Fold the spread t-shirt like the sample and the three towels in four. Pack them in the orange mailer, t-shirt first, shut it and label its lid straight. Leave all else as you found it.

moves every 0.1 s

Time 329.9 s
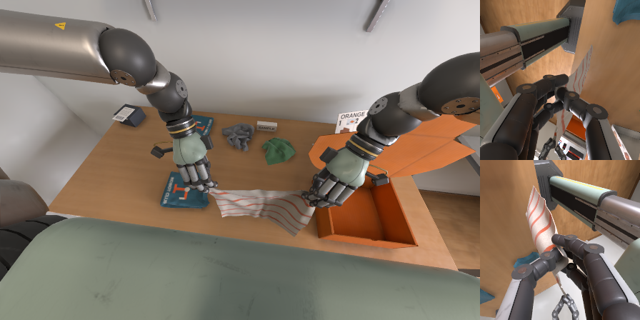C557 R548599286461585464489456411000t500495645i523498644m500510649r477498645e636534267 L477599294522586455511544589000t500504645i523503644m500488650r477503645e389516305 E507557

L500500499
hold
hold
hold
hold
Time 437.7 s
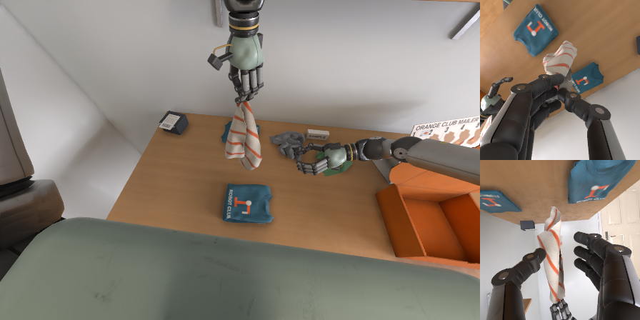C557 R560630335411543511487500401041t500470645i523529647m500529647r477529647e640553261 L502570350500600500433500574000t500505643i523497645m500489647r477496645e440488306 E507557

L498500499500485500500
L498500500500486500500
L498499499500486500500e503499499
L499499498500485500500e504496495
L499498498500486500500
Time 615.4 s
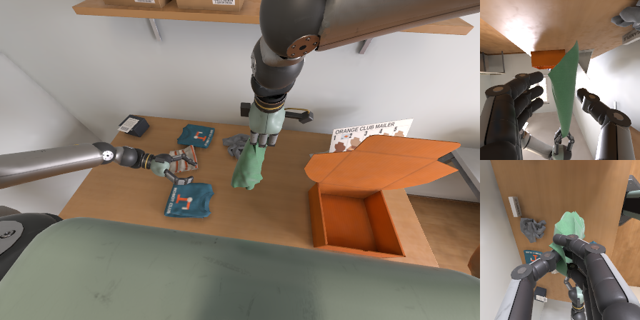C557 R516587326503598521488521403000t500496644i523499645m500510649r477499645e582494293 L450645329593537494512486598049t500534645i523467647m500467647r477467647e363562275 E507557

hold
hold
hold
hold
hold
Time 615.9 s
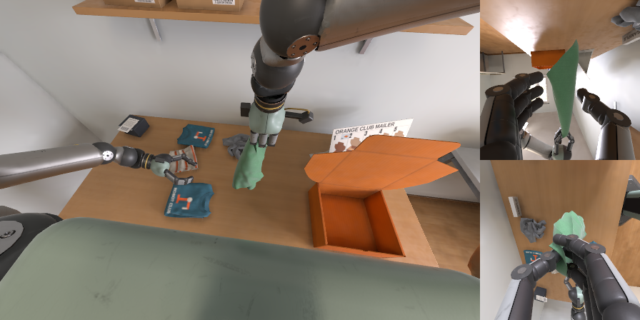C557 R516587326503598521488521403000t500496644i523499645m500510649r477499645e582494293 L450645329593537494512486598049t500534645i523467647m500467647r477467647e363562275 E507557

hold
hold
hold
hold
hold
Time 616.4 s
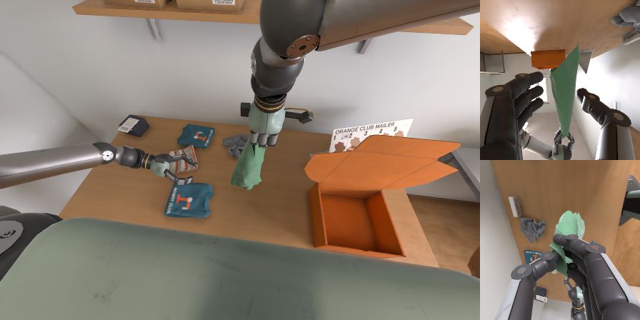C557 R516587326503598521488521403000t500496644i523499645m500510649r477499645e582494293 L450645329593537494512486598049t500534645i523467647m500467647r477467647e363562275 E507557

hold
hold
hold
hold
hold
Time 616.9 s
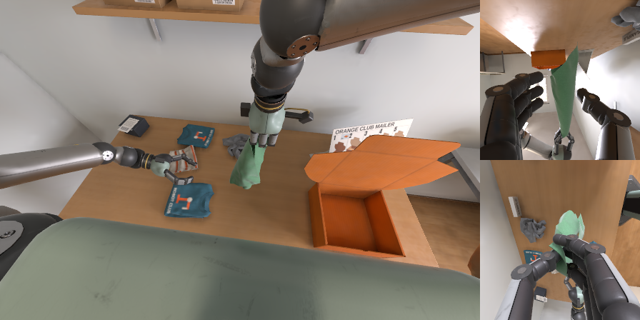C557 R516587326503598521488521403000t500496644i523499645m500510649r477499645e582494293 L450645329593537494512486598049t500534645i523467647m500467647r477467647e363562275 E507557

hold
hold
hold
hold
hold
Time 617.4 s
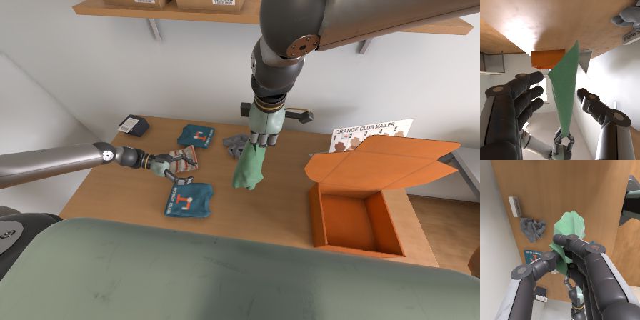C557 R516587326503598521488521403000t500496644i523499645m500510649r477499645e582494293 L450645329593537494512486598049t500534645i523467647m500467647r477467647e363562275 E507557

hold
hold
hold
hold
hold
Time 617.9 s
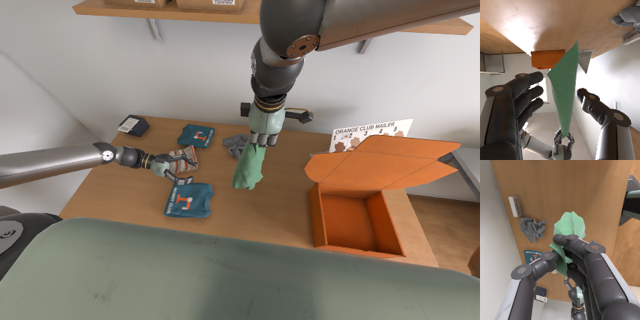C557 R516587326503598521488521403000t500496644i523499645m500510649r477499645e582494293 L450645329593537494512486598049t500534645i523467647m500467647r477467647e363562275 E507557

hold
hold
hold
hold
hold
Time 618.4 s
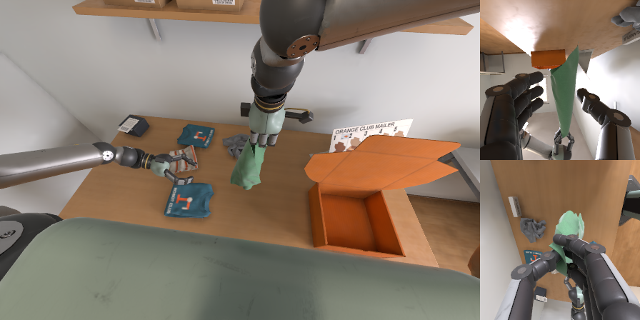C557 R516587326503598521488521403000t500496644i523499645m500510649r477499645e582494293 L450645329593537494512486598049t500534645i523467647m500467647r477467647e363562275 E507557

hold
hold
hold
hold
hold
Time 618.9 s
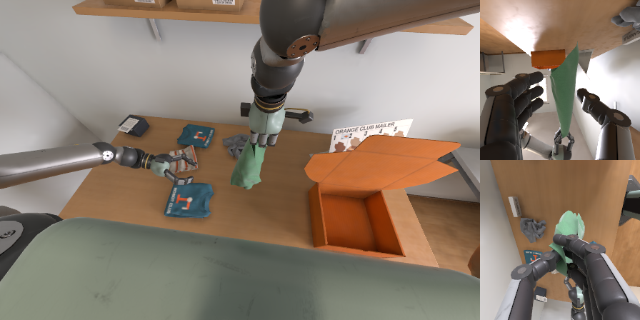C557 R516587326503598521488521403000t500496644i523499645m500510649r477499645e582494293 L450645329593537494512486598049t500534645i523467647m500467647r477467647e363562275 E507557

hold
hold
hold
hold
hold
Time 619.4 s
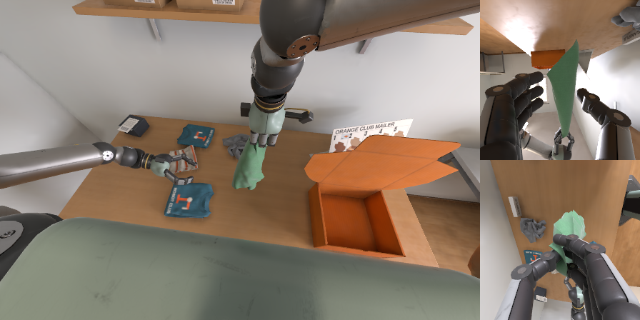C557 R516587326503598521488521403000t500496644i523499645m500510649r477499645e582494293 L450645329593537494512486598049t500534645i523467647m500467647r477467647e363562275 E507557

hold
hold
hold
hold
hold
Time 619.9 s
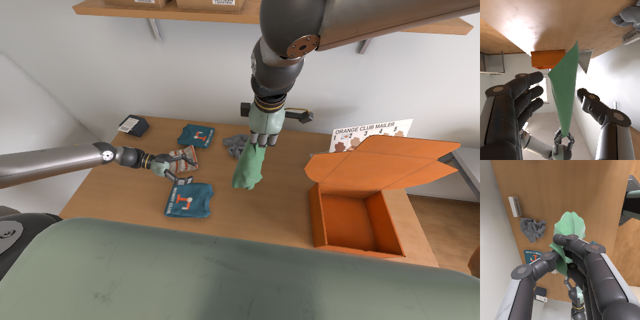C557 R516587326503598521488521403000t500496644i523499645m500510649r477499645e582494293 L450645329593537494512486598049t500534645i523467647m500467647r477467647e363562275 E507557

hold
hold
hold
hold
hold
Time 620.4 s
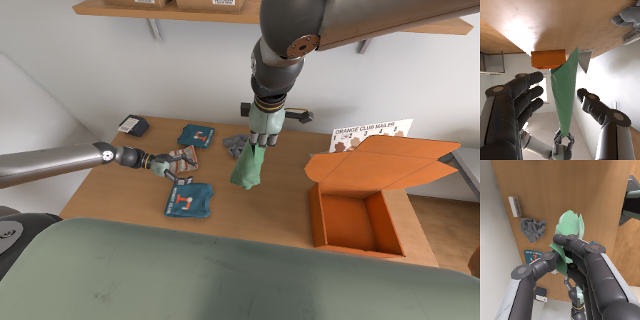C557 R516587326503598521488521403000t500496644i523499645m500510649r477499645e582494293 L450645329593537494512486598049t500534645i523467647m500467647r477467647e363562275 E507557

hold
hold
hold
hold
hold
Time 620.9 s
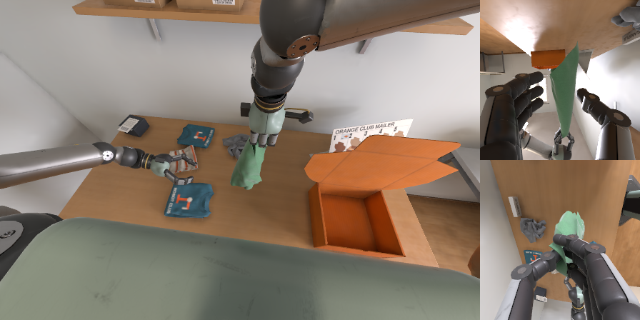C557 R516587326503598521488521403000t500496644i523499645m500510649r477499645e582494293 L450645329593537494512486598049t500534645i523467647m500467647r477467647e363562275 E507557

hold
hold
hold
hold
hold
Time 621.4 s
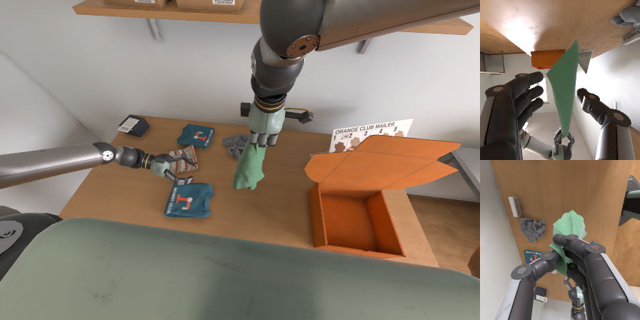C557 R516587326503598521488521403000t500496644i523499645m500510649r477499645e582494293 L450645329593537494512486598049t500534645i523467647m500467647r477467647e363562275 E507557

hold
hold
hold
hold
hold
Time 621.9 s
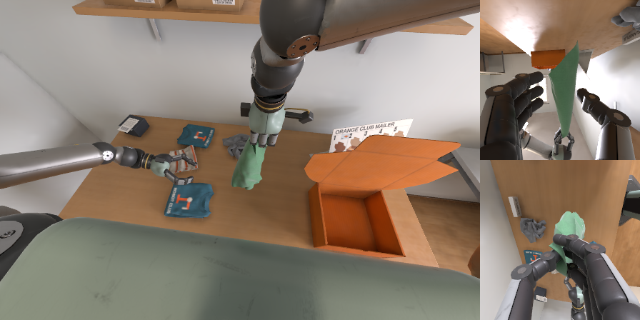C557 R516587326503598521488521403000t500496644i523499645m500510649r477499645e582494293 L450645329593537494512486598049t500534645i523467647m500467647r477467647e363562275 E507557

hold
hold
hold
hold
hold
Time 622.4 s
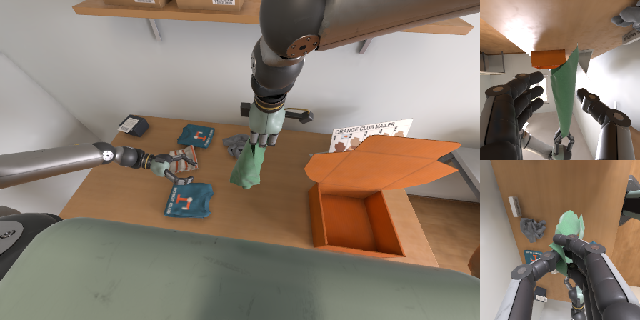C557 R516587326503598521488521403000t500496644i523499645m500510649r477499645e582494293 L450645329593537494512486598049t500534645i523467647m500467647r477467647e363562275 E507557

hold
hold
hold
hold
hold
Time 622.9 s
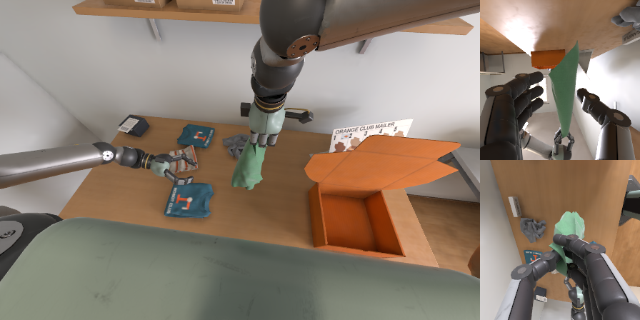C557 R516587326503598521488521403000t500496644i523499645m500510649r477499645e582494293 L450645329593537494512486598049t500534645i523467647m500467647r477467647e363562275 E507557

hold
R501499499500503501500 L501498498500499500500
R501499499500506502500e499497498 L501497498500498499500
R501500499500509503500e498493495 L501497497499498499500
R501499499500511503500 L501497496499497499500
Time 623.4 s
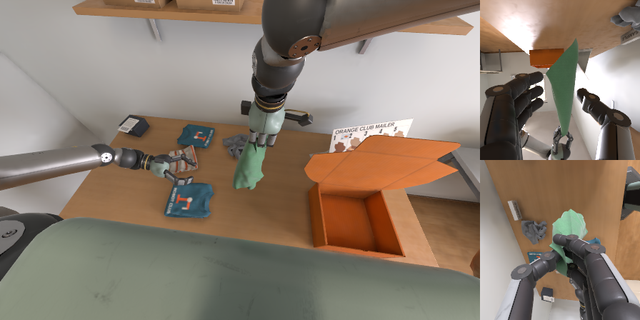C557 R516587326502598520479520404000t500496644i523499645m500510649r477499645e582492292 L450644329593536495510487599049t500534645i523467647m500467647r477467647e362562274 E507557

R501499500499513504500 L500496496500496499500
R501499501499515504500 L500496496499496499500
R501499501500516504500 L501496496499496499500
R501500501500515505500 L501496496500496498500
R501500500500515505500 L500495495499496498500
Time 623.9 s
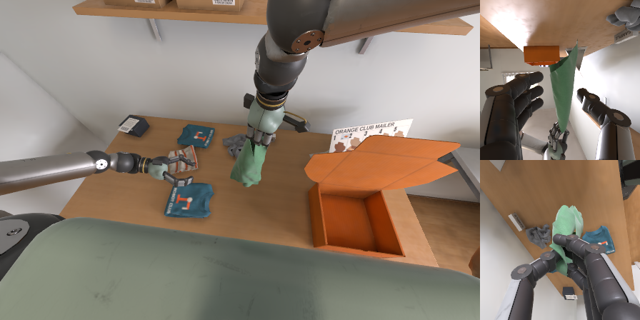C557 R516587327499598518450516415000t500496644i523499645m500510649r477499645e584494293 L450642327594534502502488599049t500534645i523467647m500467647r477467647e361561270 E507557

R501499500500515504500e502502501 L501496495499496499500
R501499500499516504500 L501496496499496499500
R500499500499515504500 L501496496499496499500
R501499501500515504500 L501496496499496499500
R501499501500515505500 L501496496500496498500
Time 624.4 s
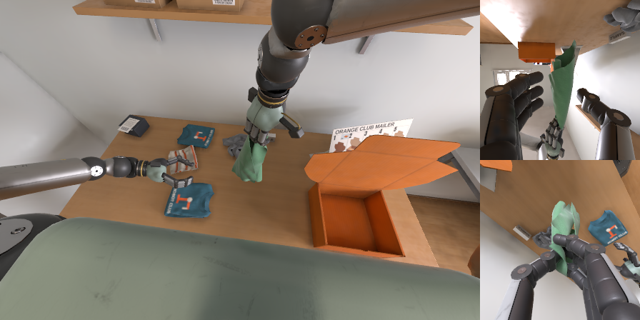C557 R516587328497598518426510433000t500496644i523499645m500510649r477499645e586496294 L450640326594532509494490599049t500534645i523467647m500467647r477467647e359559266 E507557

R501499500499515505500 L502496496500496498500
R501499500499515504500 L502496496499496499500
R501500500500516504500 L501496496499497499500
R501500500500516505500 L501495496500497498500
R501499500500515505500e503502500 L502496497500496498500
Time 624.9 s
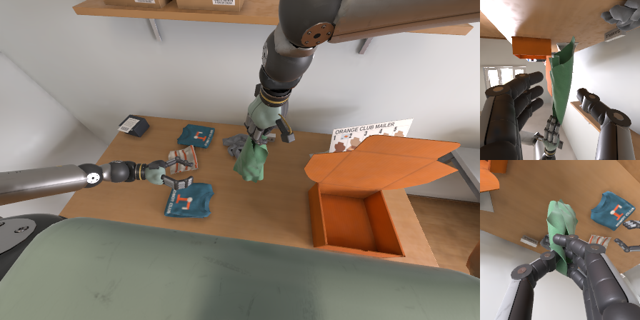C557 R516587329494598518409502458000t500496644i523499645m500510649r477499645e589499295 L451638325595529515487491599049t500534645i523467647m500467647r477467647e359557264 E507557

R501499500500515504500 L502496497499495499500
R501499500499515504500 L502496496499496499500
R501499500499515504500 L502496496499496499500
R501499500499515504500 L503496497499496499500
R501500500498515504500 L503496497500496498500
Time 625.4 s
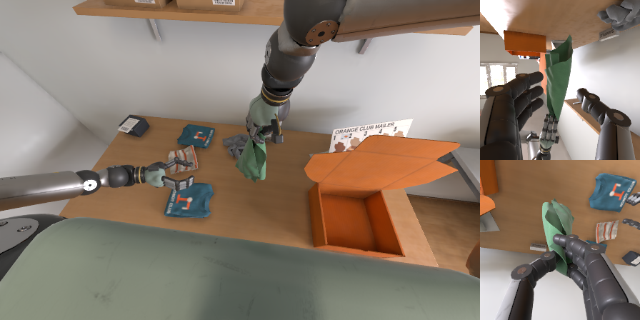C557 R515587330491598518401494485000t500496644i523499645m500510649r477499645e590501295 L451637324594527522479494598049t500534645i523467647m500467647r477467647e358556261 E507557

R501499500498515504500 L503496497500496499500
R500499501498515504500 L503496496500495499500i500501500m500501500r500501500
R500499500498515504500 L504495496500495499500
R501499500498515504500 L505496496500496499500
R501499500498516504500e502502500 L506496496499496499500
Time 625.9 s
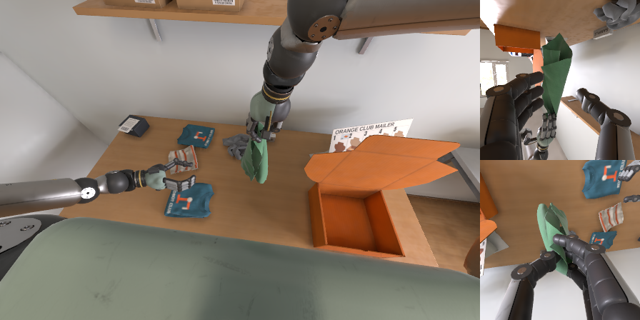C557 R515587331489598516402487515000t500496644i523499645m500510649r477499645e592503296 L453635323592525530471495595049t500534645i523468647m500468647r477468647e357555259 E507557

R501500500498516504500 L505496496499496499500t500499500
R501499500498515504500 L505496495500496499500
R501499501498515504500 L506496496500495499500
R501499501498515504500 L507496496500495499500
R501499500497515504500 L507496496500496499500i500501500m500501500r500501500
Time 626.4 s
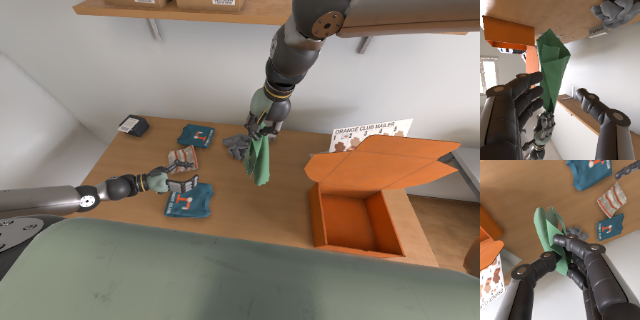C557 R515587332486598516412481543000t500496644i523499645m500510649r477499645e594505297 L456633321590524537463496593048t500533645i523468647m500468647r477468647e357554258 E507557

R501499500497515504500 L507496496500496498500
R501500500498515504500e502502500 L507496496499495499500
R501500500498515504500e501497497 L508496495499495499500
R501499500498515504500e501494496 L508496495500496499500t500499500i500501500
R501498500498515504500 L509496495500496499500
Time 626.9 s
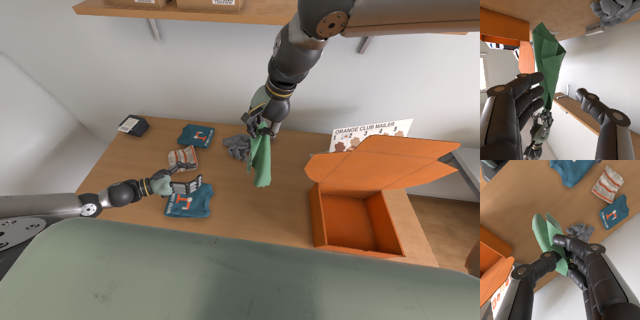C557 R515587333483597515430478567000t500496644i523499645m500510650r477499645e595505296 L459631320587522544455498589047t500533645i523469647m500468647r477468647e357555258 E507557

R501499500498515504500 L508496496500496499500
R501500500498514504500 L508496496500496499500
R501500500498512503500 L508497497500496499500
R501499500499510502500 L506497497500497499500
R501499499500507502500 L504498497
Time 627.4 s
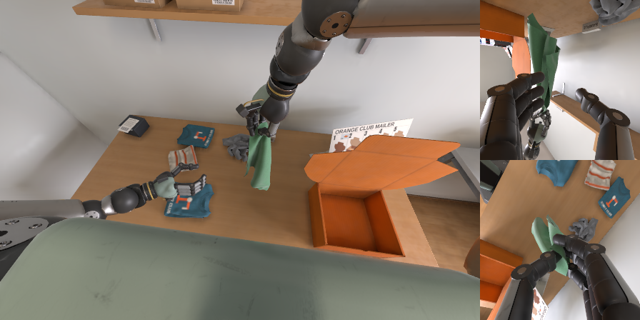C557 R515587334481597516448477582000t500496644i523499645m500510650r477499645e596507296 L463630318584521550449500586047t500533645i523469647m500468647r477468647e357556259 E507557

R501499498500503501500e500498499 L502499498500499500500
R501499498500501500500
hold
L501499499
hold
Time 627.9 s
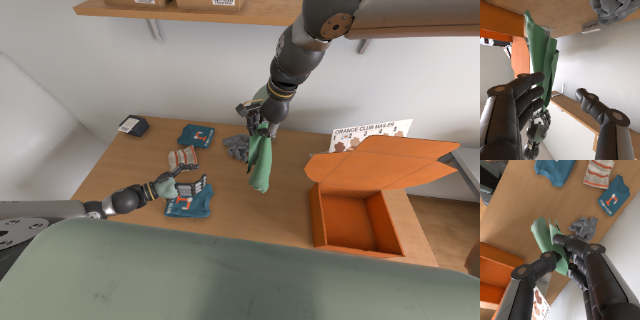C557 R515587334481597516450476583000t500496644i523499645m500510650r477499645e597507296 L463630319584521550449500586047t500533645i523469647m500468647r477468647e357557259 E507557

hold
hold
hold
hold
hold
